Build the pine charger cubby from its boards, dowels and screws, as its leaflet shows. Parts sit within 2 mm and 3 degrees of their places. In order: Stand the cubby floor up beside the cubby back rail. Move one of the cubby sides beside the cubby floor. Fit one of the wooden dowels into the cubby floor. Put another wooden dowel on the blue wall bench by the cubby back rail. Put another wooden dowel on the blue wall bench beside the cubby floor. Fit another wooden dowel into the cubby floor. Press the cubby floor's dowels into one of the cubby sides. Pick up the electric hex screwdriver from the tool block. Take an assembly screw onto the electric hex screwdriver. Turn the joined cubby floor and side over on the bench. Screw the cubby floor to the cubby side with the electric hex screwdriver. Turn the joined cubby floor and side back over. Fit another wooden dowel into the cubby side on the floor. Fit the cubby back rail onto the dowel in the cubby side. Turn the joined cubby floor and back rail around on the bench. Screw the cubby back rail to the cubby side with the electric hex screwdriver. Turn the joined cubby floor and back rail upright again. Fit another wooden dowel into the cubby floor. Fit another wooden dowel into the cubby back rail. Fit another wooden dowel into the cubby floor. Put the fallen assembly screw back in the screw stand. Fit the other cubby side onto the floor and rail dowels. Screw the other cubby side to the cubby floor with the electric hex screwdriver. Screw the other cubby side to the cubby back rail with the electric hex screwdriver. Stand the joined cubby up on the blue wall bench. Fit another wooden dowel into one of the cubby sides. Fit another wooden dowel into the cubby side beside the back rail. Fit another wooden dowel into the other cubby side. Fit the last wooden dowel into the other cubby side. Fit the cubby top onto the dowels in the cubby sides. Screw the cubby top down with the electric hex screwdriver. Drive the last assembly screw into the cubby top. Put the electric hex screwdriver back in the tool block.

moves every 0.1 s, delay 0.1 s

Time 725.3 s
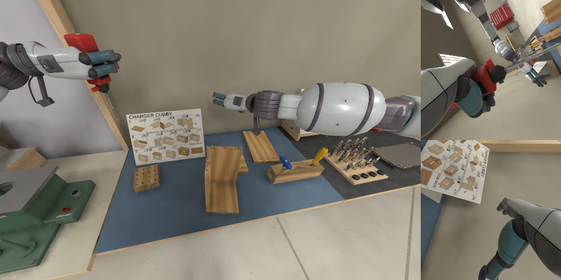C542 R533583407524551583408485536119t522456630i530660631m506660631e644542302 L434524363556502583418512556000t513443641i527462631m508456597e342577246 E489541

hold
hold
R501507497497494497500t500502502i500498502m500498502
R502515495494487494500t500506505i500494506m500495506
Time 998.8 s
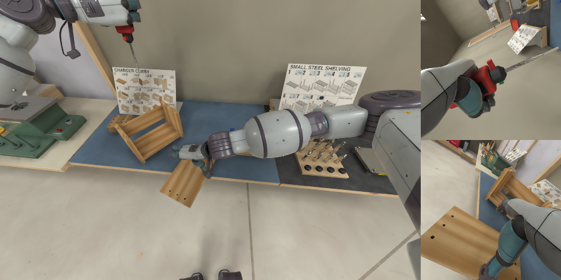C551 R478645330489599505412488546119t521461634i530655635m506656636e618562318 L440522400527510596404512526000t513444640i527462631m508456597e347564271 E495550

R515466488509500519500t500510507i500489509m500488509e547519455
R515468489508500519500t500507504i500489508m500488508e543521453
R514471489508500519500t500505502i500488507m500488507
R513477490508500517500t500503501i500488507m500489507
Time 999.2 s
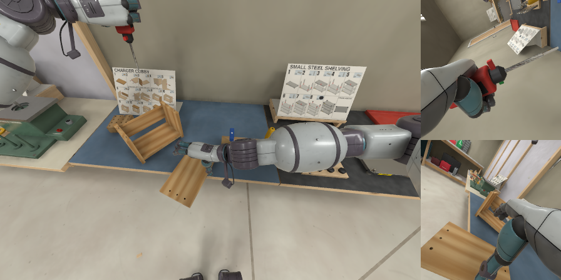C551 R483630326465592517418461542119t521473645i530642647m506642648e636569301 L440522400527510596404512526000t513444640i527462631m508456597e346564271 E495550

R512482491508500516500t500502501i500489505m500489504e526524456
R510488492507500514500t500505503i500489504m500489502
R508495493506500512500t500507505i500489502m500489501
R507499494504500510500t500510505i500491500m500489500
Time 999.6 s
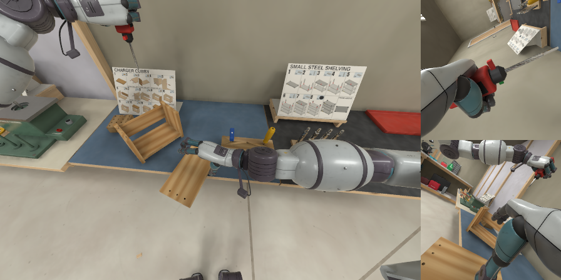C551 R487621322447580527429440537119t521477647i530628654m506628654e647578283 L440521400527510596404511526000t513444640i527462631m508456597e346564271 E495550

R507501496504500509500t500511504i500491500m500489500
R506501496504500509500t500511503i500491500m500489500
R506504496504500508500t500510501i500490500m500489500
R505506496504501507500t500510501i500489500m500489500
